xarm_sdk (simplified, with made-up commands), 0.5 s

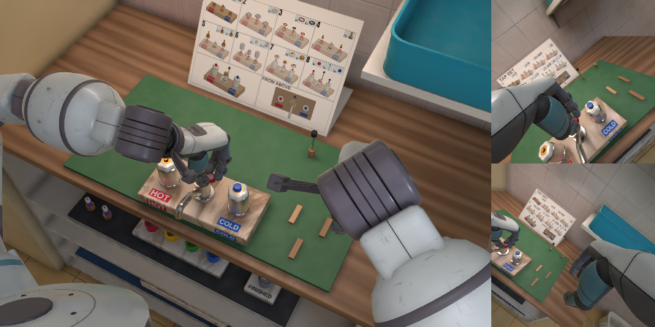R 620 -52 366, 1 0 -100, 88 47 0, 42, tips 21 27 153, 30 89 155, 5 90 155. L 582 256 162, 1 0 -100, -99 -17 -1, 6, tips 21 -42 153, 34 -68 155, 9 -68 154. Base. Camera 236 -276 1043, 38 46 -80, 76 -65 -1
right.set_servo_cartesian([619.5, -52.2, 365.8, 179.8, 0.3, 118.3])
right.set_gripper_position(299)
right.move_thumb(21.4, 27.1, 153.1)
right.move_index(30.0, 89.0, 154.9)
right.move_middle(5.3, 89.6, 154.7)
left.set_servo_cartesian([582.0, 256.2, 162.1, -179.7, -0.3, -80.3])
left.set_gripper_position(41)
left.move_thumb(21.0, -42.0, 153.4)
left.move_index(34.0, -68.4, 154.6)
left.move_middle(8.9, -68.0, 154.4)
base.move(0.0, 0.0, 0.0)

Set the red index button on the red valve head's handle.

right.set_servo_cartesian([619.6, -52.5, 365.9, 179.8, 0.4, 118.3])
right.set_gripper_position(300)
right.move_thumb(22.0, 26.9, 153.2)
left.set_servo_cartesian([549.5, 368.3, 161.4, -179.9, -0.3, -80.9])
left.set_gripper_position(0)
left.move_thumb(23.0, -60.2, 147.7)
left.move_index(32.5, -60.3, 151.5)
left.move_middle(8.3, -60.6, 151.0)
base.move(0.1, -0.1, 0.0)
